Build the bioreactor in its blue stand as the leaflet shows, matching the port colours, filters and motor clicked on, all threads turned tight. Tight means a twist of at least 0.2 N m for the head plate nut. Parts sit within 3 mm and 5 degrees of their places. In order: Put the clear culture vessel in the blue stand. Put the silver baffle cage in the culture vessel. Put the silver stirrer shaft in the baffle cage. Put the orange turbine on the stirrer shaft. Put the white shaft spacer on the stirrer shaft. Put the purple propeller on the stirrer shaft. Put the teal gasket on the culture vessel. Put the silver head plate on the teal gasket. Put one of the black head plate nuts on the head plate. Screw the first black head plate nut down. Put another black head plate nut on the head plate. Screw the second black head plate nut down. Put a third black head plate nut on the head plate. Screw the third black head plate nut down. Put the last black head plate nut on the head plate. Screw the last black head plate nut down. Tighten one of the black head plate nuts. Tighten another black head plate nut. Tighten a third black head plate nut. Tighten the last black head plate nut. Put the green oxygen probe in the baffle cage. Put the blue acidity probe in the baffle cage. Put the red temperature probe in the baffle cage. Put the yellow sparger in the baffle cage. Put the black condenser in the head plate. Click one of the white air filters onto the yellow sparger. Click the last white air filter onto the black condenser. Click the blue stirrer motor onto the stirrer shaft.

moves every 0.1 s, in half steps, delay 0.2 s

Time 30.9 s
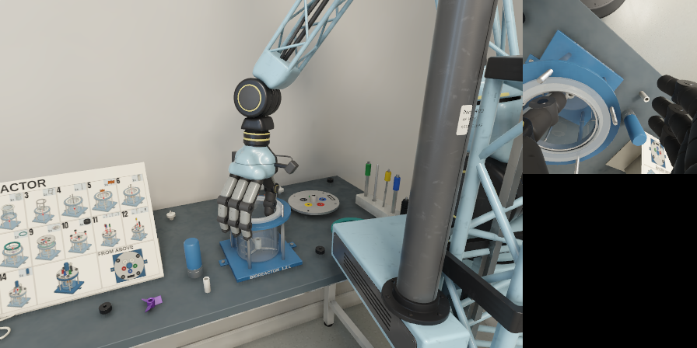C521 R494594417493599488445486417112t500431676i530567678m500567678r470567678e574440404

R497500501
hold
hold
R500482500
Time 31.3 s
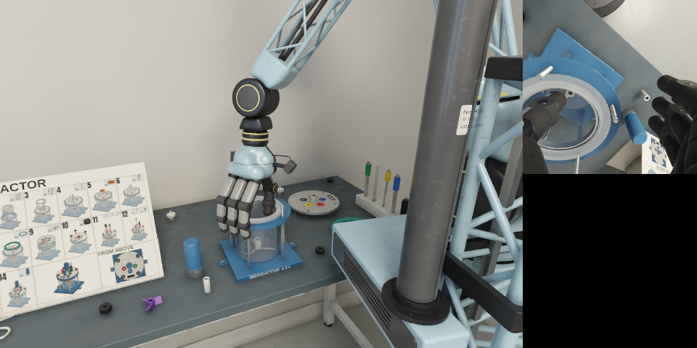C521 R493594417493599488445486418112t500431676i530567678m500567678r470567678e573440404

R500464500
R500454500
R500460500
R500476500
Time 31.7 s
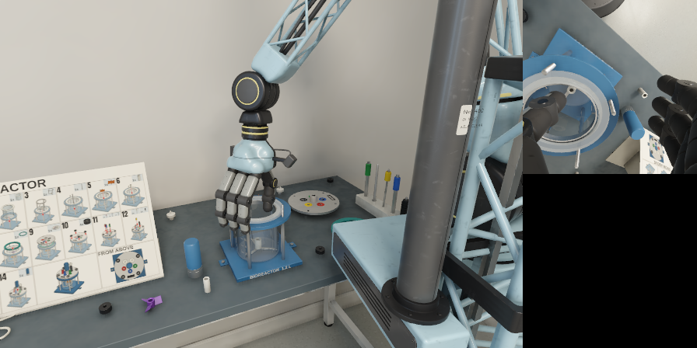C521 R493589417493599488445486418112t500431676i530567678m500567678r470567678e575439402

hold
hold
hold
Rt500499501i500503500m500501500r500503500
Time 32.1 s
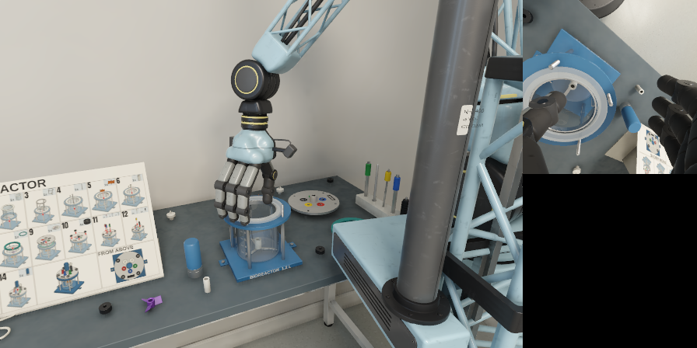C521 R493585417493599488445486417112t500431676i530567678m500567678r470567678e578438398

Rt500492502i500512499m500507501r500515499
Rt500488503i500539492m500516501r500539491
Rt500479500i500544487m500520500r500546485
Rt500486500i500539484m500517499r500538484
Rt500491499i500522487m500509499r500521488
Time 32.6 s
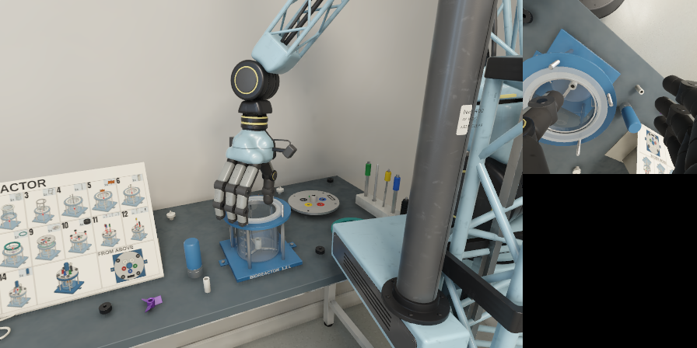C521 R493585417493599488445486418126t500425677i530581677m500574679r470582677e578438398

Rt500494498
Ri500507494r500507495
hold
R510490508500502500500t500503500m500496500
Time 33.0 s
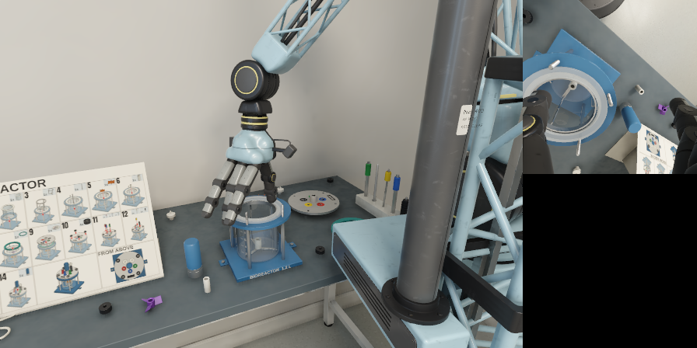C521 R493585417493599488445486418152t500411677i530620661m500591678r470620661e578438398

R527474521t500507500m500493500
R552466540502506501500t500510500m500490500
R577472559503508499500t500511500m500490500
R595484571503510499500t500509500m500490500
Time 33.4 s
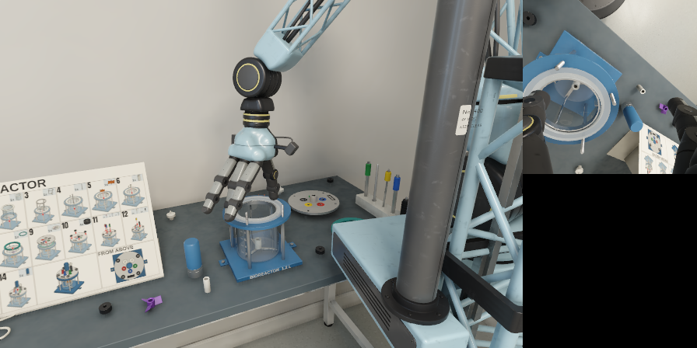C521 R495583419493599488445486418152t500411676i530624657m500586678r470624657e581438396

R598494578503510499500t500508500m500490500
R601498577501510496500t500506499m500489499
R599500577501510496500t500506499m500489499
R598500578503510497500t500506500m500489500
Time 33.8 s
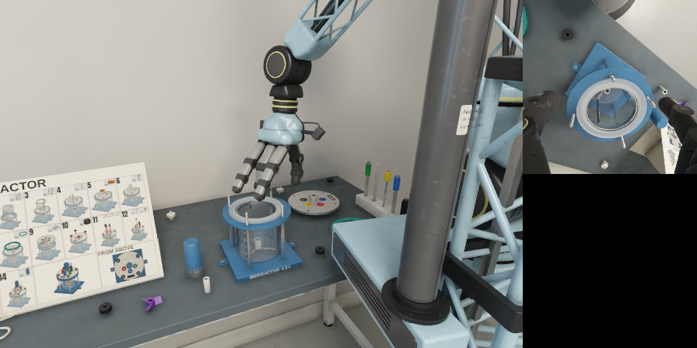C521 R512579433492599489440487422128t500423677i530624657m500574679r470624657e589436387

R598500579503510497500t500507500m500490500
R598500579504510495500t500508500m500489501
R601502577504510495500t500509500m500488500
R601502577503510497500t500509500m500488500
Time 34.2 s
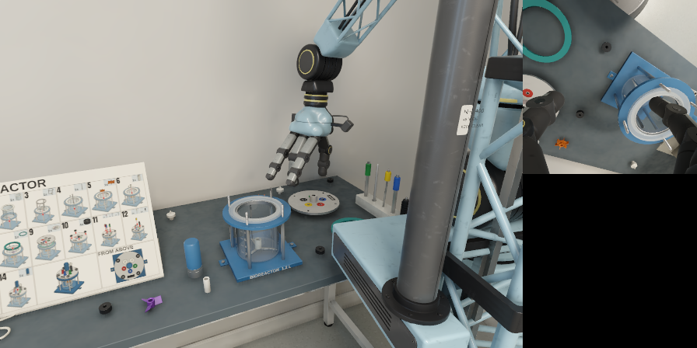C521 R532579448492599491434488426108t500429676i530624657m500561678r470624657e592436385

R601502577503510497500t500509500m500488500
R600500579504510495500t500509500m500489500
R598500579504510495500t500509500m500488500
R598500579503510497500t500509500m500488500
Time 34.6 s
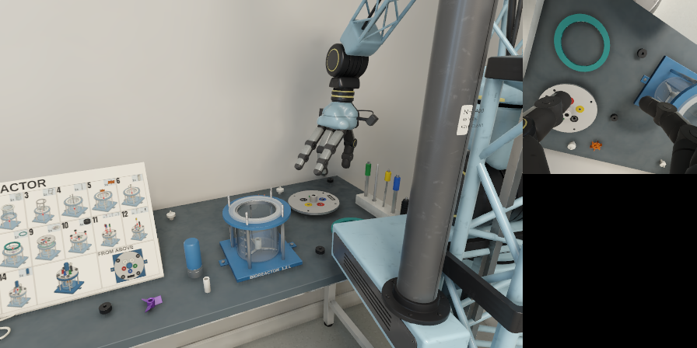C521 R552579464492599492429489430085t500439676i530624657m500547678r470624657e594436388

R600502579503510497500t500509500m500488500
R601502577502510494500t500510500m500488500
R598500579502510494500t500511500m500495500
R588500571503510497500t500512500m500495500
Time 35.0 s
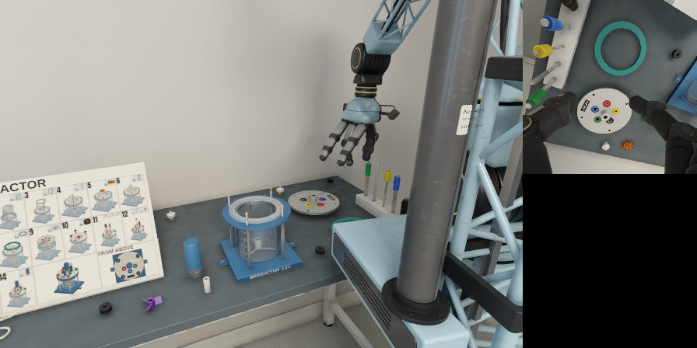C521 R572579480493600494424491435062t500448676i530624657m500534678r470624657e595436396

R574502558503508497500t500512500m500496500
R549502537t500512500
Rt500513500
R504500506t500505499m500493498r500500501
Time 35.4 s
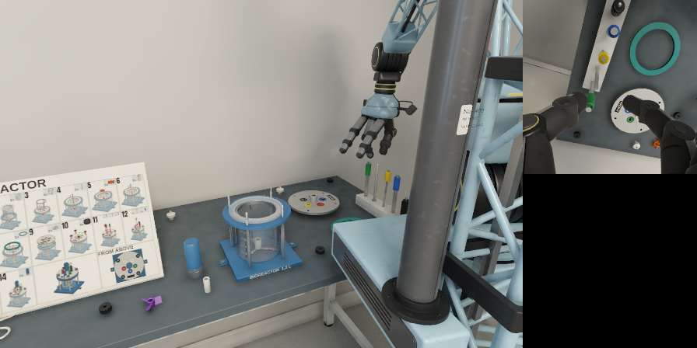C521 R590579493494600495420492441043t500460676i530624657m500526678r470624657e597438406

Rt500514495i500496504m500477491r500495504
Rt500502499i500501500m500501500r500499500
Rt500503500m500501501
R499504497t500499502m500513505
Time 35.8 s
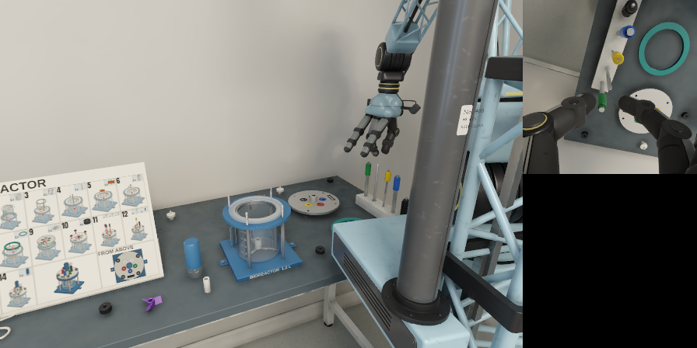C521 R593579496495600496420494441023t500471675i530624657m500517676r470624657e598438407

R497522497r500508493
R495542496
R495558496m500502500r500505496
R497560497
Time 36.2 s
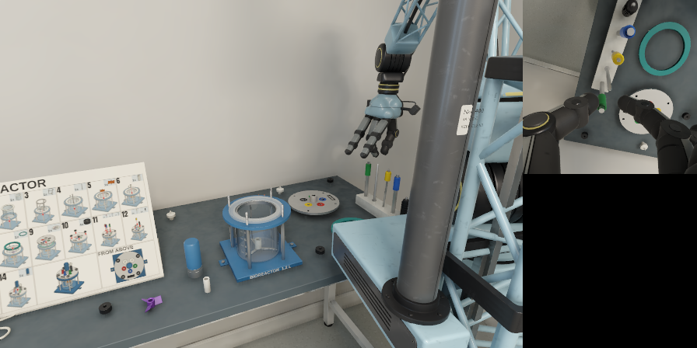C521 R593581496495600496420494441025t500474676i530625657m500522678r470620662e598439408

R500548500
R500534500
R500518500
hold
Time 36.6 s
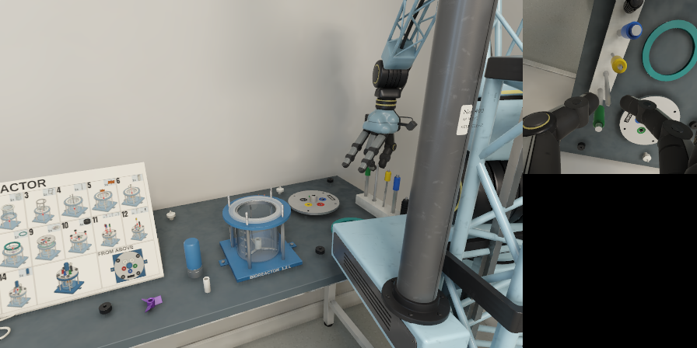C521 R592592495495600496420494441026t500474676i530625657m500523678r470624657e598441416

R500500500
hold
Rt500502500m500498500
Rt500505500m500495500
